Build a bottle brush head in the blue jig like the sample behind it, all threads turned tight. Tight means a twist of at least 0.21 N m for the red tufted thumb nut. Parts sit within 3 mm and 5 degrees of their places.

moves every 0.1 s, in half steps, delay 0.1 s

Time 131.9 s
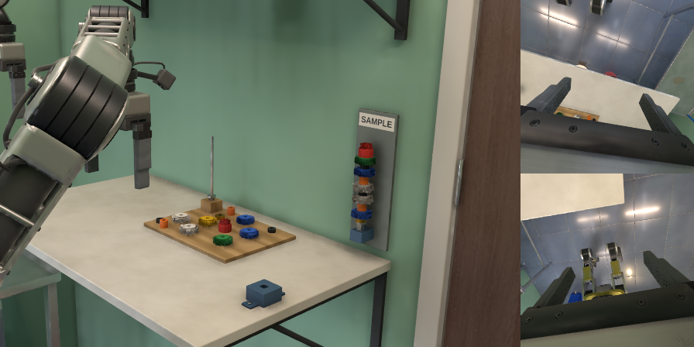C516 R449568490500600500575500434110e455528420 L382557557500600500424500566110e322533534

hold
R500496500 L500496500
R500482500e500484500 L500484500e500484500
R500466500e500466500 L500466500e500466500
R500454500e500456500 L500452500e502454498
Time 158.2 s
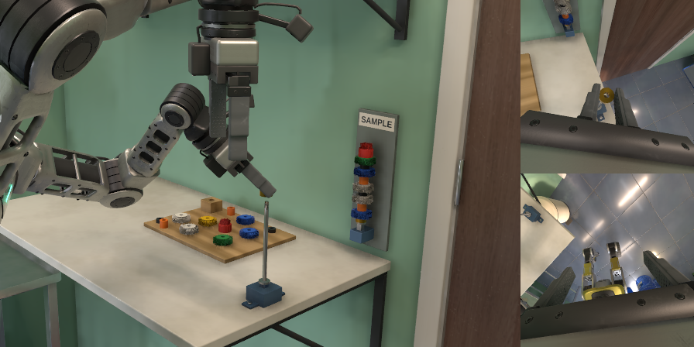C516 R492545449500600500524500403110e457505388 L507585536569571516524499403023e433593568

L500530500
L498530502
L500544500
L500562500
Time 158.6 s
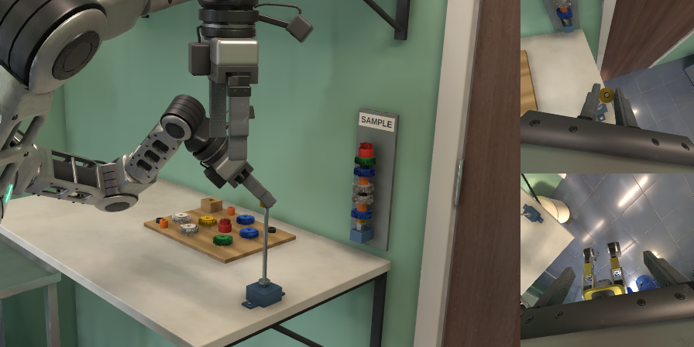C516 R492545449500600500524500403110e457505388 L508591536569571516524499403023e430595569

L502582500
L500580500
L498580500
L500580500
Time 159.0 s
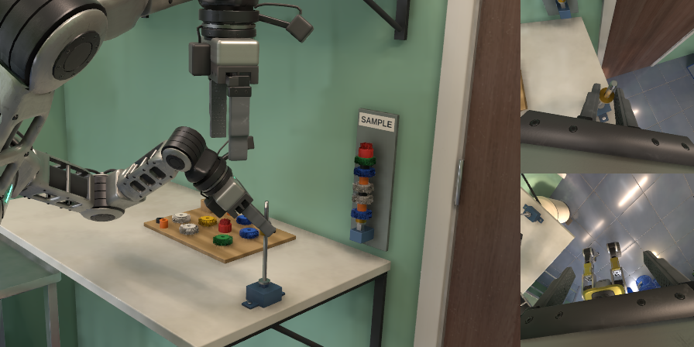C516 R492545449500600500524500403110e457505388 L508605536569571516524499403023e423602569

L500576500
L500570500e475528493
L500552500e481522492
L500534500500500500513
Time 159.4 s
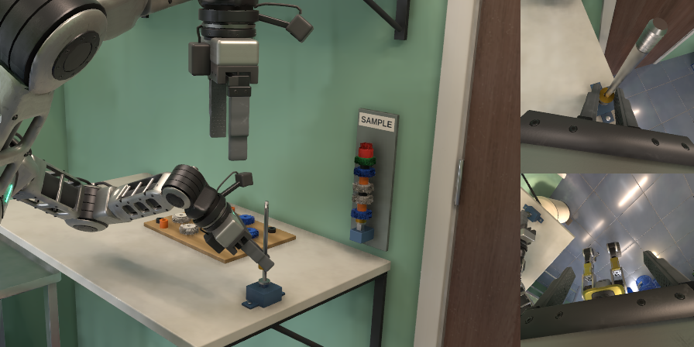C516 R492545449500600500524500403110e457505388 L508622536569571516524500403023e417607569

L500516500
hold
hold
hold
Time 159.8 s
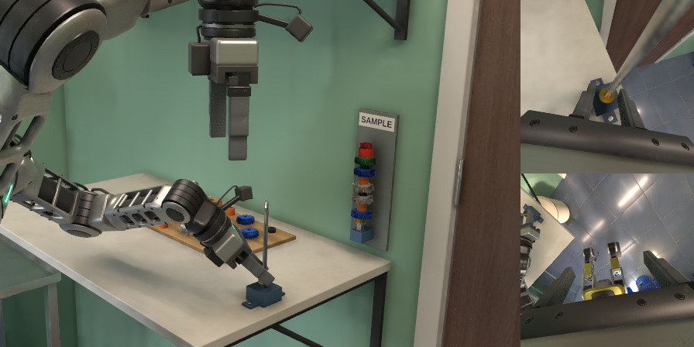C516 R492545449500600500524500403110e457505388 L508627536569571516524500403036e415609568

hold
hold
L494498499
L473496493
L448494494500498500503
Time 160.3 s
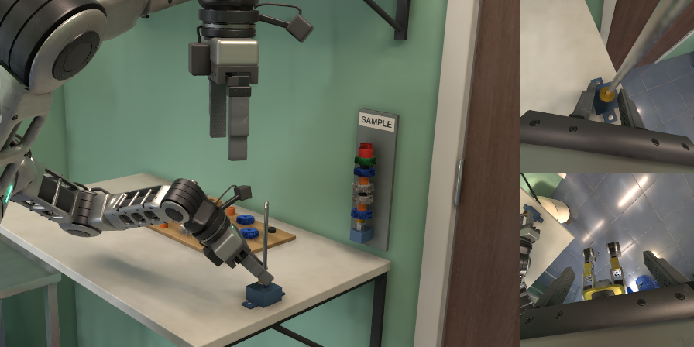C516 R492545449500600500524500403110e457505388 L507626536569571516524499403036e415609569

L439494521500492500500
L447494555500484500503
L471498588502478502500
L494500607502474502503
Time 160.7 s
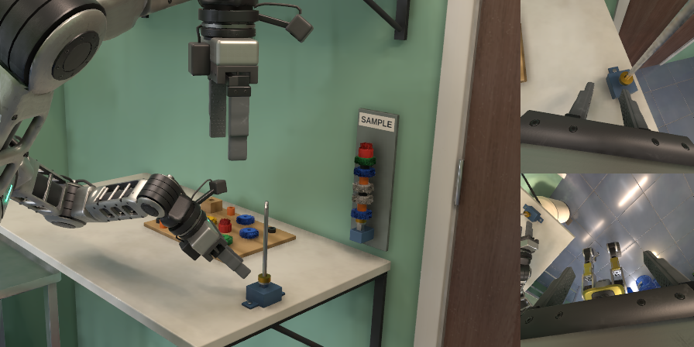C516 R492545449500600500524500403110e457505388 L495625543567571522531500405042e406607574

L505502615500472500500e470478519
L504500617500472500503
L504500617500472500500
L506500617500472500503
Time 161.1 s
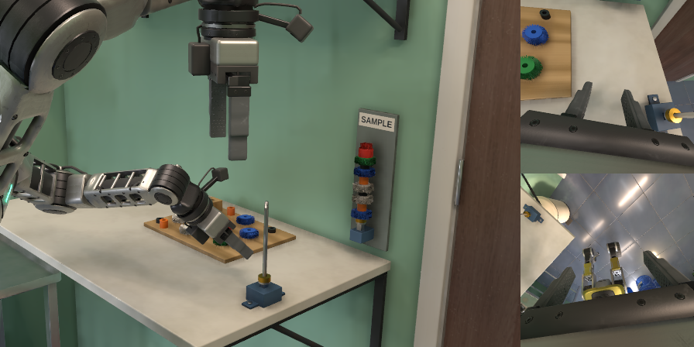C516 R492545449500600500524500403110e457505388 L496625567561571535550500413048e399601578

L506500615500472500500
L505500615502472500503
L503498615502472500500
L503500611500474498500
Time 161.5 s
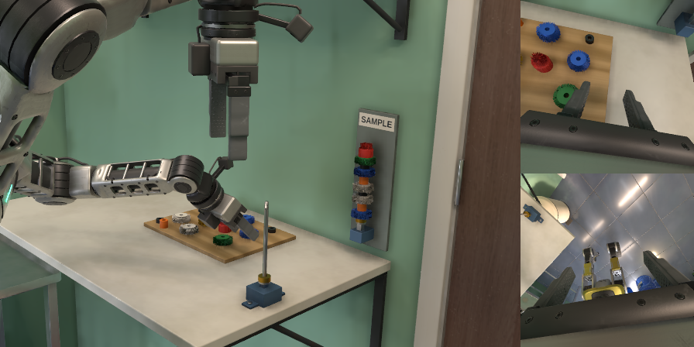C516 R492545449500600500524500403110e457505388 L497625592552571547566500425054e398597581

L503500590500478498500
L502500564500484500500
L502500531
L500500510502498500503
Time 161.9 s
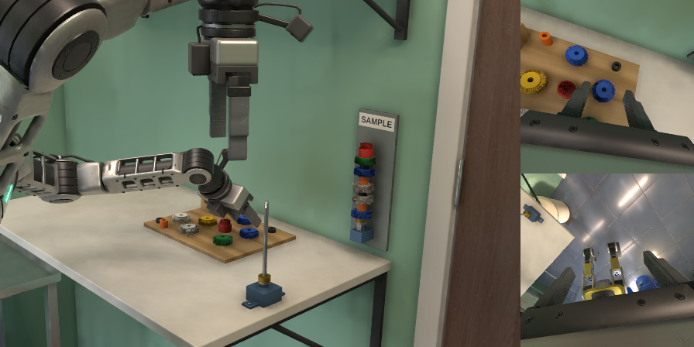C516 R492545449500600500524500403110e457505388 L497625609546571554576500436054e400596581

hold
L500500498500500500500
hold
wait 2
L507520507
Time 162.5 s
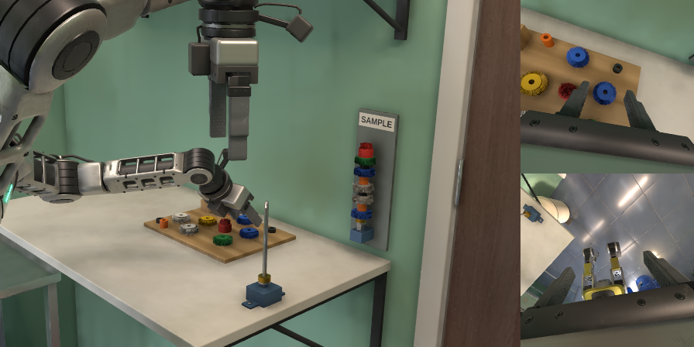C516 R492545449500600500524500403110e457505388 L497625609545571554577500436057e401596581

L513538515
L511542514
L505532507
L500518502
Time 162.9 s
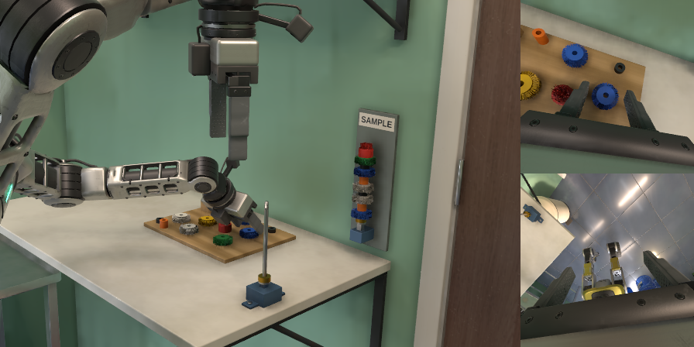C516 R492545449500600500524500403110e457505388 L499631612545571554576500436057e402598579

L500506500
hold
L500500500500500500460
L500500500500500500460
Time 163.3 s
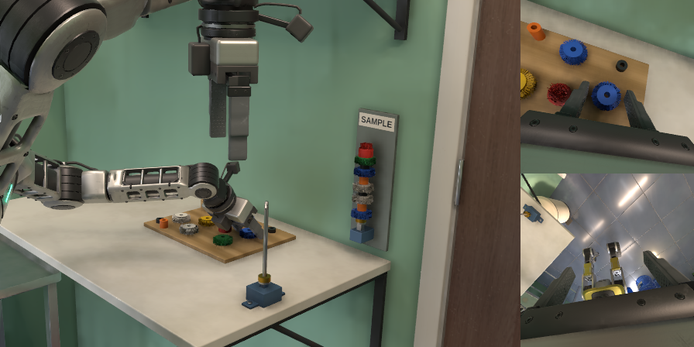C516 R492545449500600500524500403110e457505388 L499633612545571554576500436057e402599579

L500500500500500500460
L500500500500500500490
L500500500500500500490
L500500500500500500490
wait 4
L500470500e504498501
L501440496
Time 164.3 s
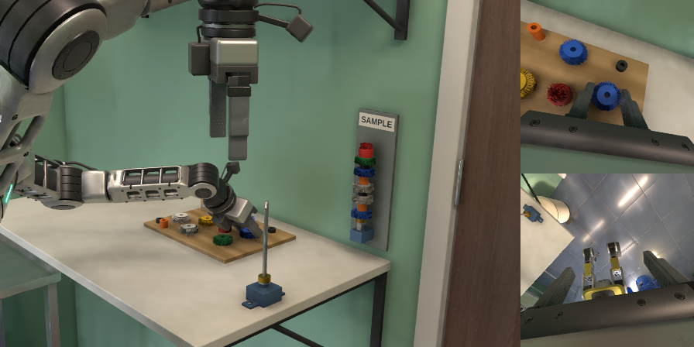C516 R492545449500600500524500403110e457505388 L499633612546571554576500436042e402599579

L504416478500506500500
L506408458500512500500
L507414432500520500500
L511430412500526500500
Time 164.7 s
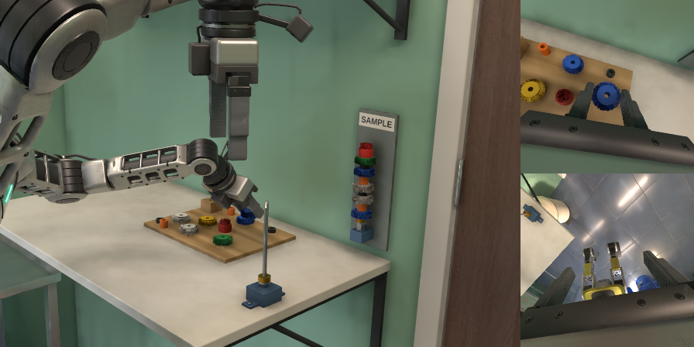C516 R492545449500600500524500403110e457505388 L500618607548571552574500432042e403595581

L512438405500528500500
L512440403500530500500
L512440403500530500500
L511440402500530500500
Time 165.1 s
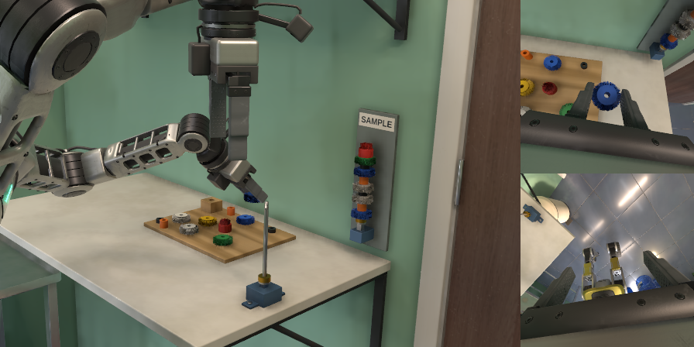C516 R492545449500600500524500403110e457505388 L502603588557570542559500419042e406592581

L511438402500530502500
L511440400498530502500
L511446398498530500500e555494480
L512454396500528500500e557496476
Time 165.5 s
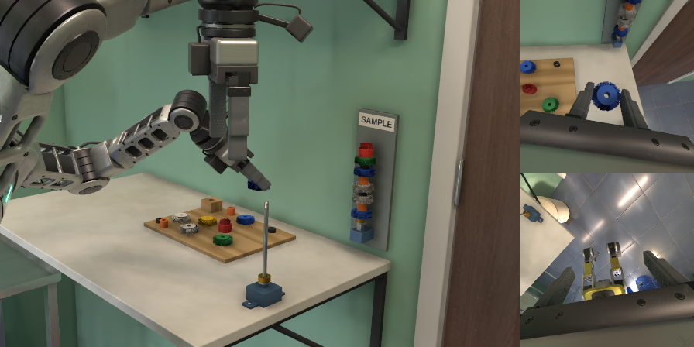C516 R492545449500600500524500403110e457505388 L504590567565571528540500408042e415590579

L510470392500522500500e563500467
L510486394500512500500
L509502412500506500500
L506508438
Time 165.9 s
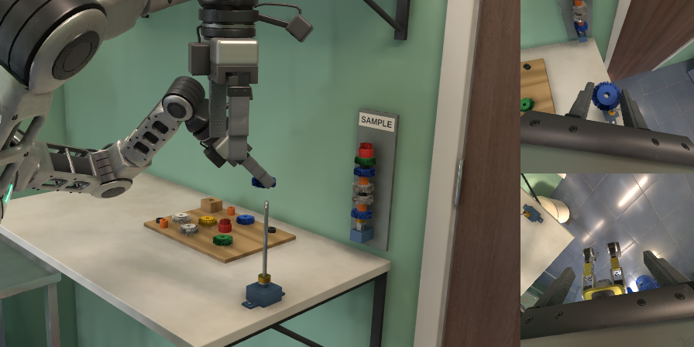C516 R492545449500600500524500403110e457505388 L507583544568571518525500403042e428590573

L502508468
hold
hold
hold
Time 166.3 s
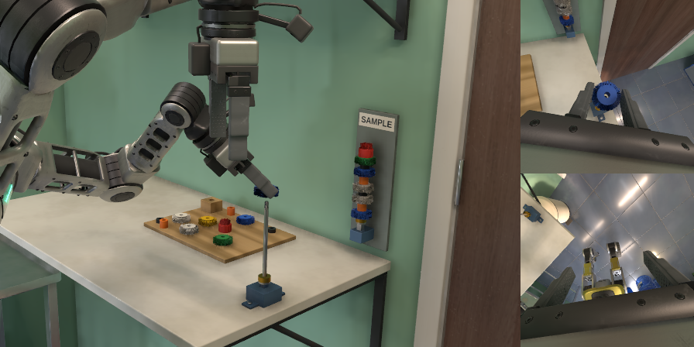C516 R492545449500600500524500403110e457505388 L508584536568571517524500403042e433590569

hold
L502512500
L502522500
L500528500
L500528500
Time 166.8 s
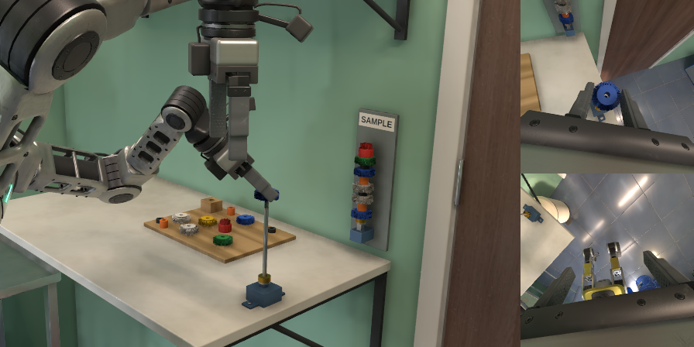C516 R492545449500600500524500403110e457505388 L508587536568571517524500403042e432591569

L500542500
L500558498
L498584500
L506592503
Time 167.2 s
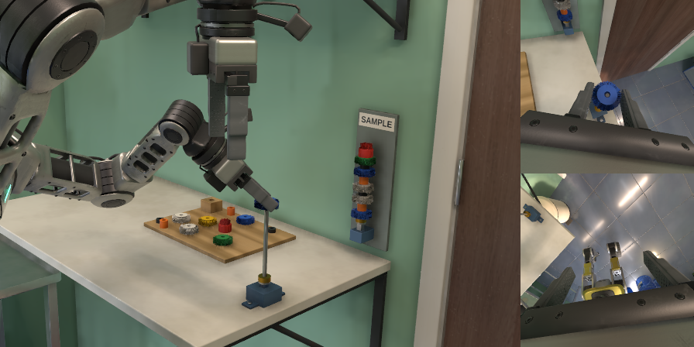C516 R491544449500600500524500403110e457505388 L507594536569570517524500403042e428595570

L500578500
L498576498
L500574500e468532496
L500566502
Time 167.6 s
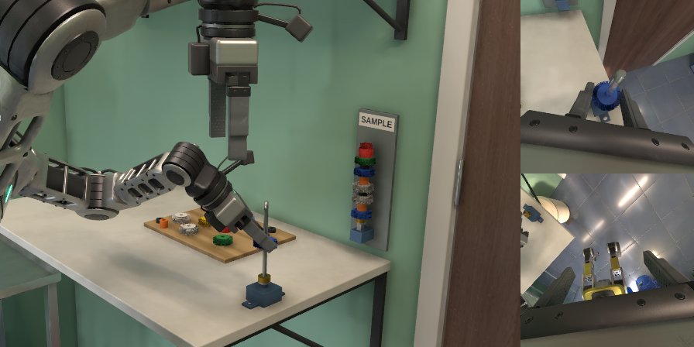C516 R492545449500600500524500403110e457505388 L508612536568571517524500403042e421602571

L498548500
L498532500500500500514
L500516500
hold
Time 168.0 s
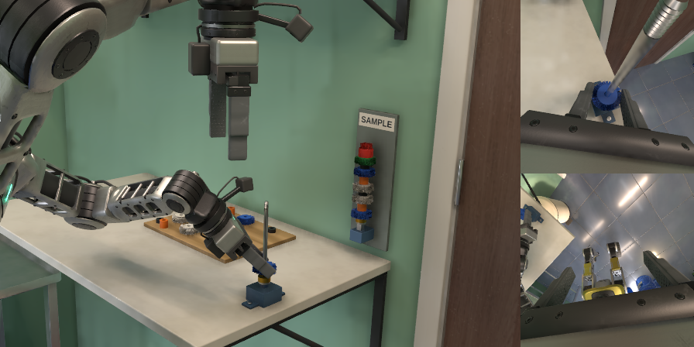C516 R492545449500600500524500403110e457505388 L508623536568571517524500403046e417606570

hold
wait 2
L473496493
L443494491500498500500
L422492512500492500500
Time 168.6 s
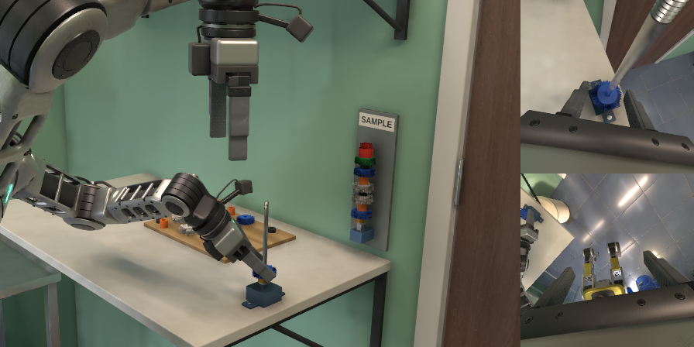C516 R492545449500600500524500403110e457505388 L506623535568571517524500403056e416606570

L417494541500484500495
L425500571500476500500
L439502594500472500497
L448504604500470500500
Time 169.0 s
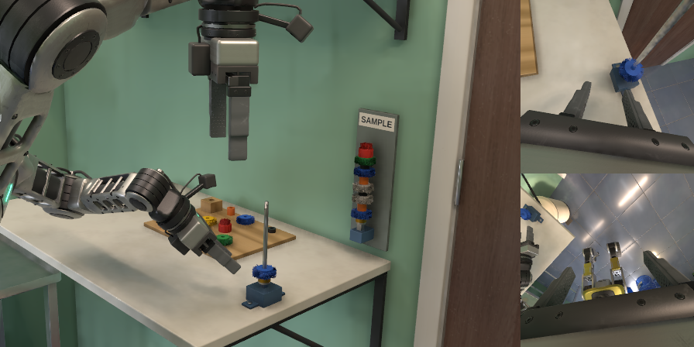C516 R492545449500600500524500403110e457505388 L489622543567571524534500406051e402602577

L448504604500470500497e423438532
L446502604500468500500
L445502606500468500497
L445502606500470500500
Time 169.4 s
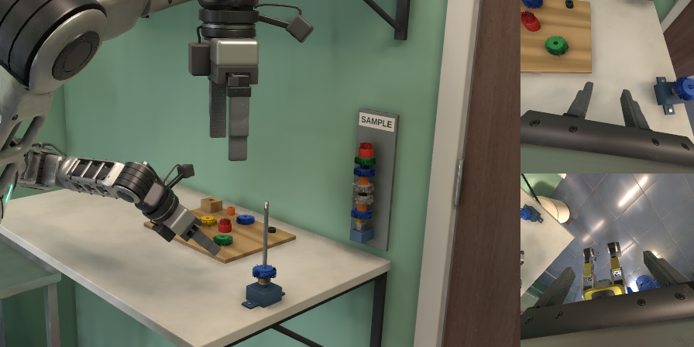C516 R492545449500600500524500403110e457505388 L478623565560571538554500416045e385588585

L446504604500470500497
L444504603500468502500
L444502603500468502497
L444502603500470500500
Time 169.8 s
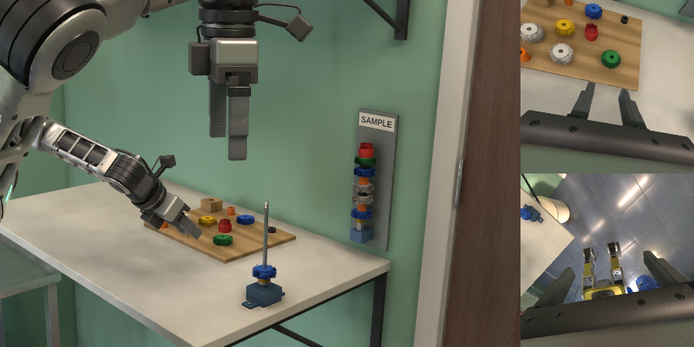C516 R492545449500600500524500403110e457505388 L466624587550571550571500430039e375564587

L444502603502470500497
L444502601502468500500
L447502596500470500500
L456502579500476500500
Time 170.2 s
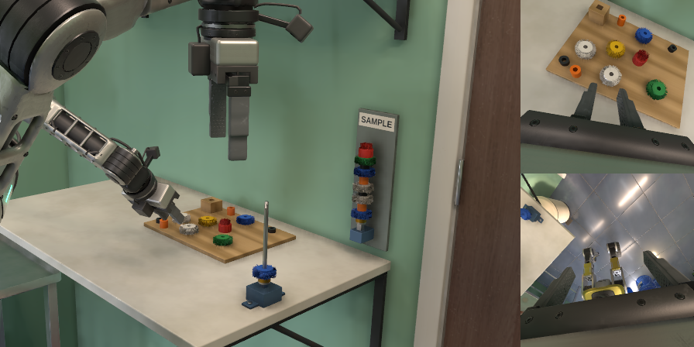C516 R492545449500600500524500403110e457505388 L454624609537570561585500448033e373548584

L466502559500482500500
L482502529
L494500509
hold
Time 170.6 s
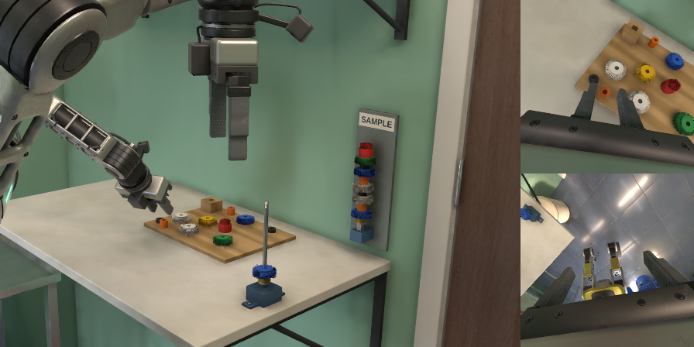C516 R492545449500600500524500403110e457505388 L447624621529571565592499460033e372544583

hold
L503514507
L506528511
L508534512
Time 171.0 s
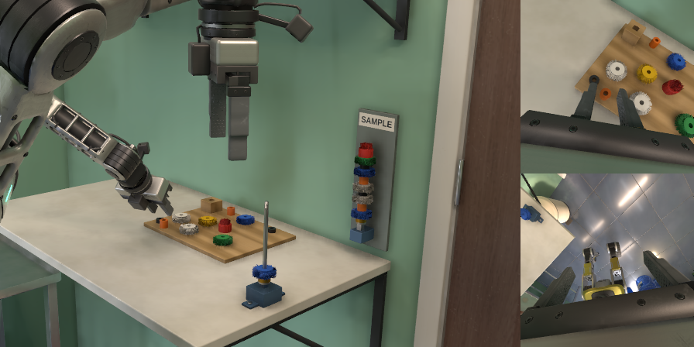C516 R492545449500600500524500403110e457505388 L447626622529570565592500460033e372545583

L506530509
L503524507
L500520502
L500512500
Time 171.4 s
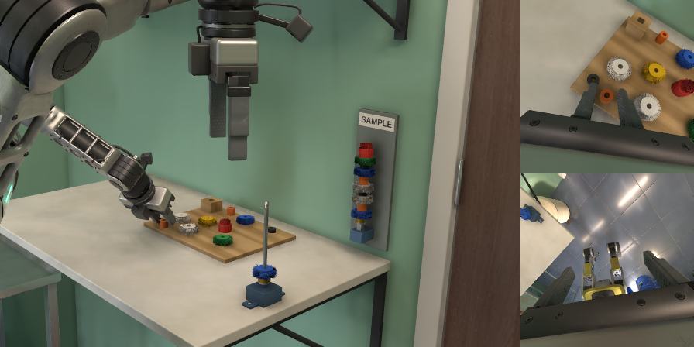C516 R492545449500600500524500403110e457505388 L448632624529570565592500460033e373551585

hold
hold
L500500500500500500467
hold
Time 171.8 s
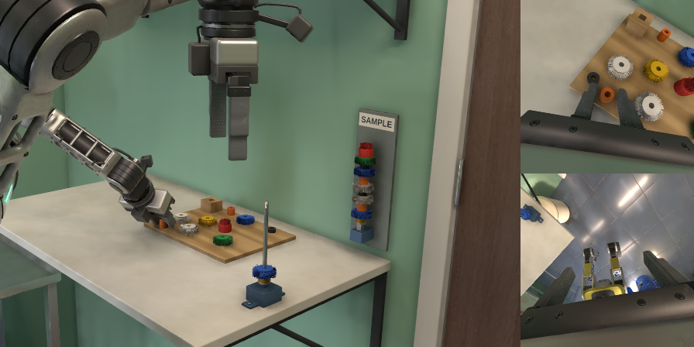C516 R492545449500600500524500403110e457505388 L448633624529570565592500460033e373553585

hold
hold
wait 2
L500474500
L503446496
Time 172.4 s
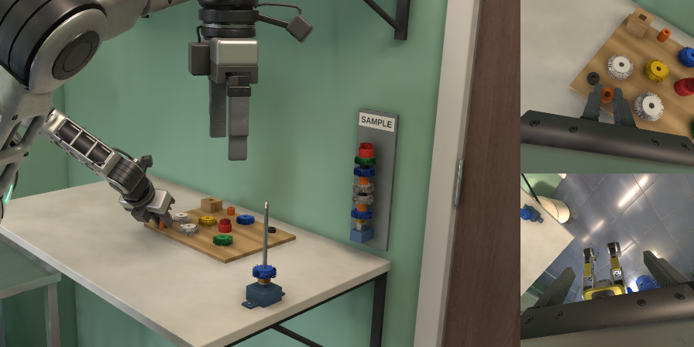C516 R492545449500600500524500403110e457505388 L448633624529571565592500460019e373553585

L511422484500504500500e489454486
L522418468500510502500
L537428446500518502500
L550444430500526500500
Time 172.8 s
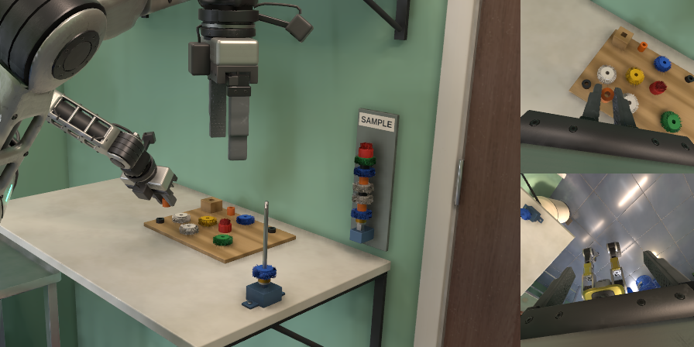C516 R492545449500600500524500403110e457505388 L451617619532571563589500455019e371544582

L556456421500530500500
L556458419500530500500
L557460417500530500500
L559458418500528500500
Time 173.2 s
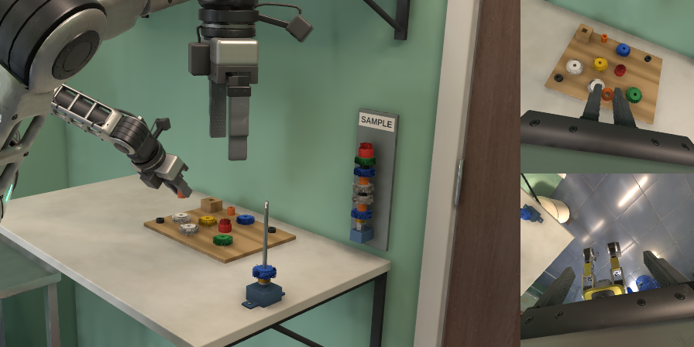C516 R492545449500600500524500403110e457505388 L463607603544571556578501437019e372542582

L559460418500528500500
L556460419498530500500e533510508
L554458419498530498500e540464495
L557454415500530498500e550434485
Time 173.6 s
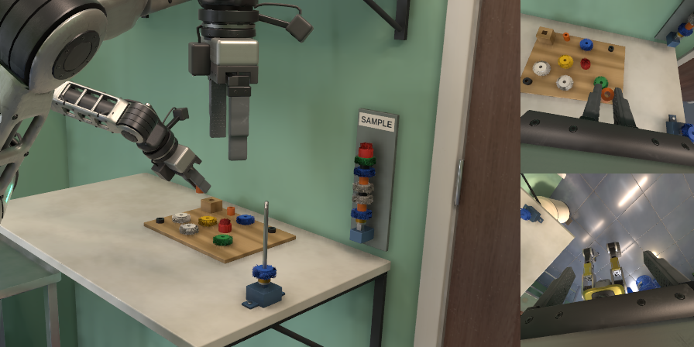C516 R492545449500600500524500403110e457505388 L475599585554571545563501422019e377547585

L557456413500530498500e555430478
L559458416498530500500e554434474
L557458415498530500500e552442471
L557458415500530500500e551448469
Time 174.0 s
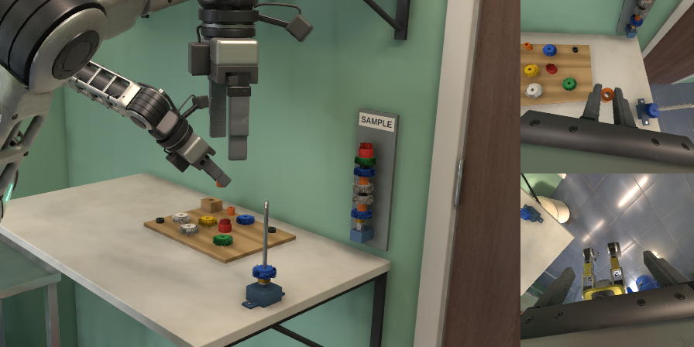C516 R492545449500600500524500403110e457505388 L487590567563571532545500411019e388532580

L557464415500530498500
L557472413498528498500
L557486413498518500500
L555498417500508500500e579486468
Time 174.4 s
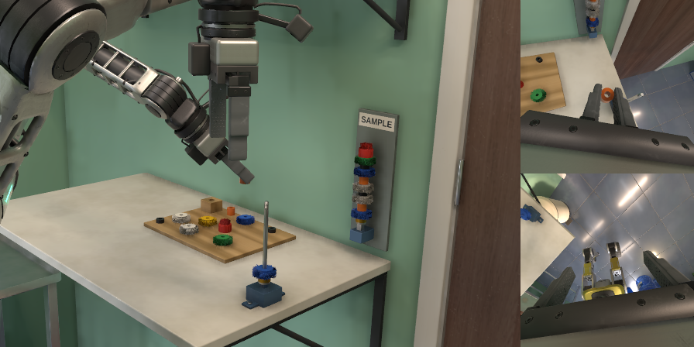C516 R492545449500600500524500403110e457505388 L499583549568571518526500403019e400522573

L543508433e570510485
L529510455e550518493
L514506478e525510497
L505502493
